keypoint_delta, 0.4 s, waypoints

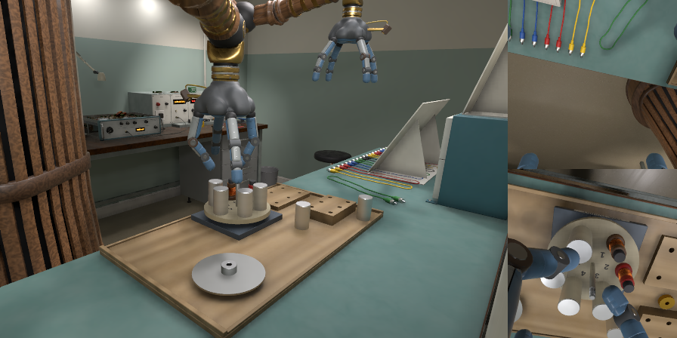R -61 189 739, 0 100 0, 96 1 28, 41, tips 0 -31 178, 123 0 174, 0 29 178, -121 0 175. L 302 -8 1148, 0 100 0, 31 0 -95, 195, tips 0 110 179, 110 0 179, 0 -110 179, -110 0 179. Camera 330, 1 26 96, 100 -3 0

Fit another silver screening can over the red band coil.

R584486503488500497512500504t500495500i522500484m500508501r477500485 L501501501
